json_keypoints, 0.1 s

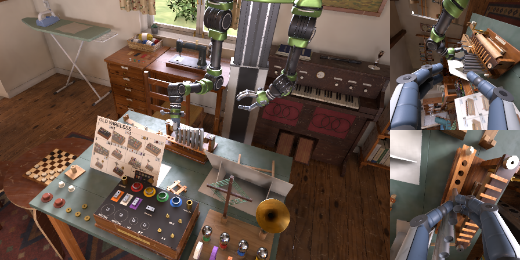R 395 -381 173, -6 0 -100, -99 -12 6, 5, tips 0 -11 145, 12 9 146, -12 13 146. L 316 -42 357, 12 -96 -27, -9 26 -96, 44, tips 0 31 145, 12 -31 147, -12 -30 147. Base. Camera 1523 -110 1133, -76 -11 -64, -17 99 3
{"right": {"points": [401.8, -380.8, 293.1, 406.8, -379.3, 172.6, 382.3, -382.3, 174.1], "thumb": [0.0, -10.7, 144.9], "index": [11.5, 8.9, 146.1], "middle": [-11.5, 13.4, 146.2]}, "left": {"points": [302.0, 73.0, 389.0, 313.4, -33.5, 326.0, 319.0, -50.1, 387.8], "thumb": [0.0, 31.0, 145.3], "index": [11.5, -30.6, 146.8], "middle": [-11.5, -30.1, 146.8]}, "base": [0.0, 0.0, 0.000]}

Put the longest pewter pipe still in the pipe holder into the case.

{"right": {"points": [401.6, -381.3, 291.1, 404.2, -380.2, 170.7, 384.4, -382.6, 171.9], "thumb": [0.0, -3.2, 141.7], "index": [11.5, 4.8, 144.6], "middle": [-11.5, 3.5, 142.4]}, "left": {"points": [302.0, 73.0, 389.0, 313.4, -33.4, 326.0, 319.0, -50.0, 387.7], "thumb": [0.0, 30.6, 145.3], "index": [11.5, -30.1, 146.1], "middle": [-11.5, -30.3, 147.0]}, "base": [0.0, 0.1, 0.000]}
